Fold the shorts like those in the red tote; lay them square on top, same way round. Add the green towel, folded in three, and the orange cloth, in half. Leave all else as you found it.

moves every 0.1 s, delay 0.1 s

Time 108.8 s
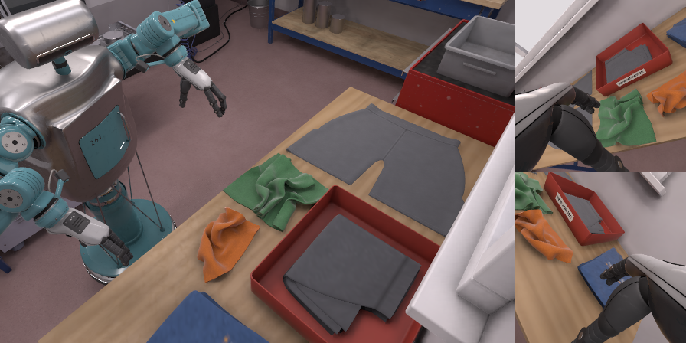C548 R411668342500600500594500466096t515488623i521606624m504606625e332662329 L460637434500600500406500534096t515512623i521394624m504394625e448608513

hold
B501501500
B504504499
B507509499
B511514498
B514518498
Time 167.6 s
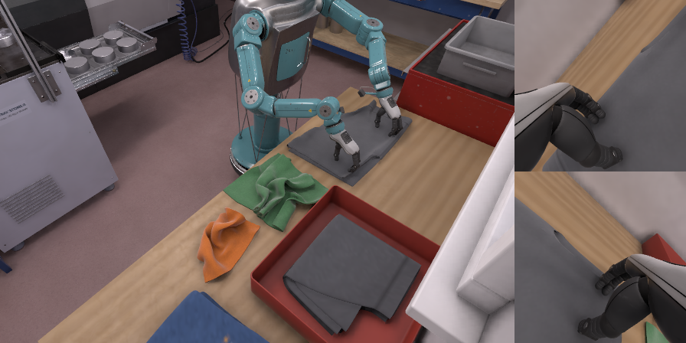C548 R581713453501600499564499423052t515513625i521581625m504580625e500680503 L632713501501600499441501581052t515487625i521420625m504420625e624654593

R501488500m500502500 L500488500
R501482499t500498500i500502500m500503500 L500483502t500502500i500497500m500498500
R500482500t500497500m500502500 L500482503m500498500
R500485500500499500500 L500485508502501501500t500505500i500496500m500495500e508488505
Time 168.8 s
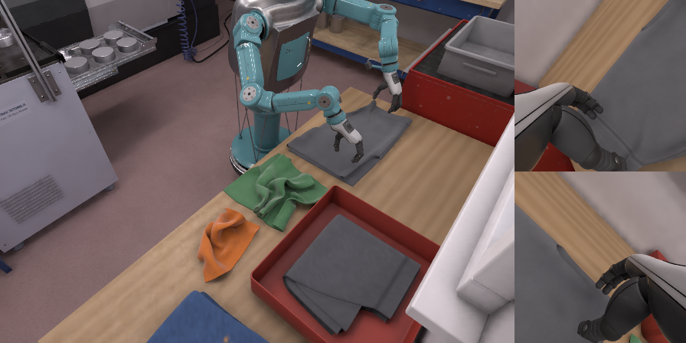C548 R580701455501600499575499434057t515511624i521582625m504583625e499675501 L633699529487597518443478579076t515498625i521408626m504408625e642646611

R497495505500494500500 L495505521
R497496506500493500500 L494510515
R498496507501493500500 L494515512
R497496507501493500500 L494515510501500500500
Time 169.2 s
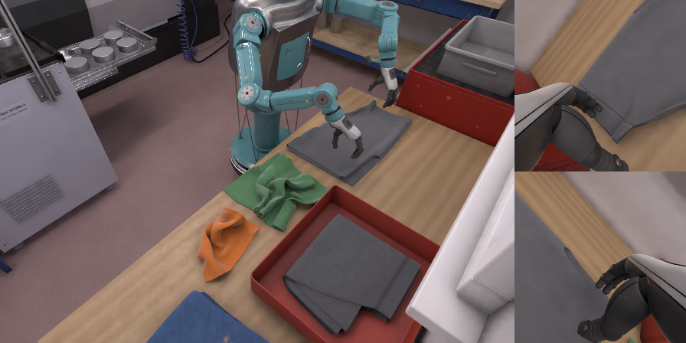C548 R579699457501600499581499441057t515511624i521582625m504583625e497674500 L632701539482595524444470577083t515503625i521405626m504405625e645646618

R497495507500493500500 L493514509
R496496508500493500500i500501500 L492510509
R497497509500494500500 L491506509
R496497509500494501500 L491503509
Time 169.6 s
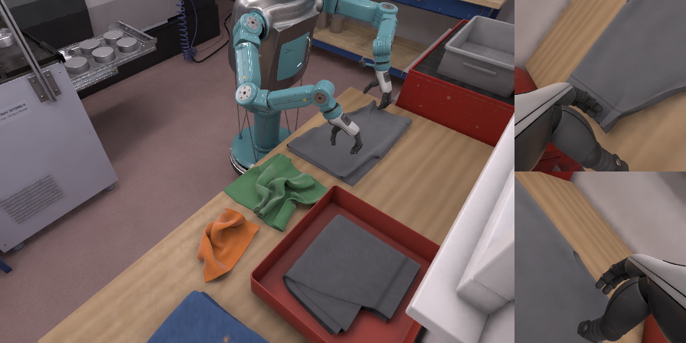C548 R578698460501600499587499450057t515511624i521583625m504583625e495674500 L629707544482595525444469577083t515503625i521405626m504405625e646649620

R496496509501493501500 L490502509
R497497509501493500500e493497498 L489501509
R497497510500493500500 L489501508
R497497511500493500500 L490501508
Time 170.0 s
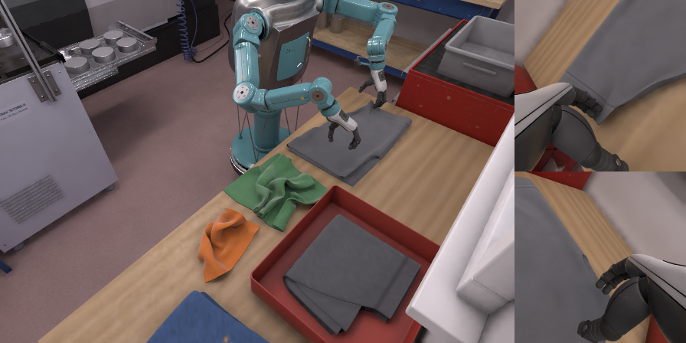C548 R577696464501600500591499458057t515511624i521583625m504583625e493673500 L625707547482595525444469577083t515503625i521404626m504404625e647649622

R497497511500493500500 L491502508
R497498511501494500500 L492503507e501498503
R497498510501494500500 L492503507
R497497510500493500500 L493503506
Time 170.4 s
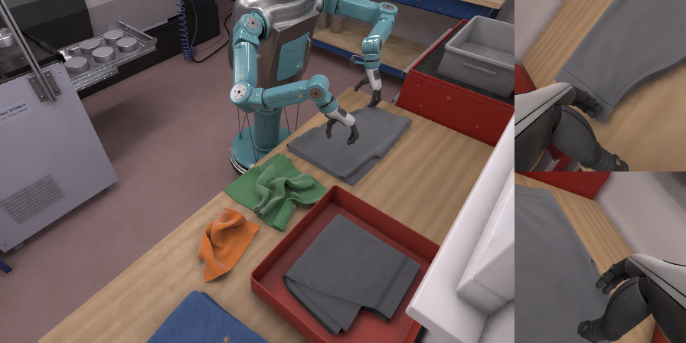C548 R576695469501600500595499467057t515511624i521583625m504583625e490673499 L621708551482595525444469577083t515503625i521404626m504404625e648650624

R497497511500493500500 L494504505
R497498511500493501500 L496503504
R498498511500493501500 L497502502
R498498511500493500500 L498501501
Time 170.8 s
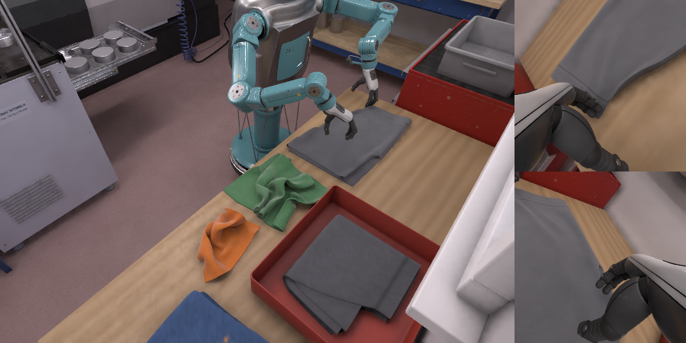C548 R574694473500600500597500477057t515511624i521583625m504583625e488673500 L618709553482595525444469577083t515503625i521404626m504404625e648650625

R499498512501494500500 L499501501
R499498511501494500500 L498496503
R499498511500493500500 L496489506
R499498511500493500500 L495481509
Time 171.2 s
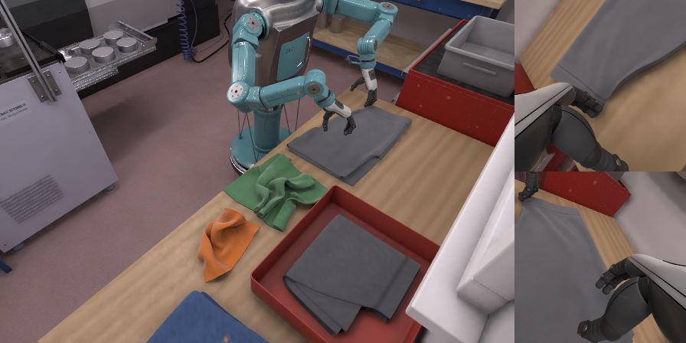C548 R574693478500600500599500486057t515511624i521583625m504583625e488673500 L618709554482595525444469577083t515503625i521404626m504404625e648650625

R499498511500493500500 L494476512
R500498512501493500500 L494475514499501500500
R501498512500492500500 L496478515498503499500
R503498514500491500500 L498480517497505499500
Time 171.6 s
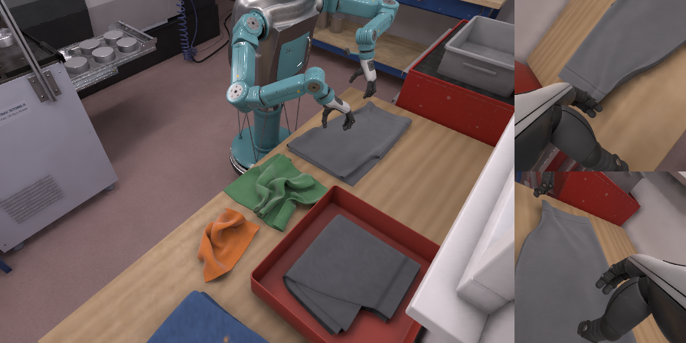C548 R574692483500600500600500497057t515511624i521583625m504583625e487673500 L615700558483595524444470577083t515503625i521404626m504404625e650646628

R505498515500490500500 L501481519496506498500
R506498517500491501500 L503482521496507498500
R507499518500491501500 L504483523496506498500e505489529
R508499520500491500500 L506483525496506498500
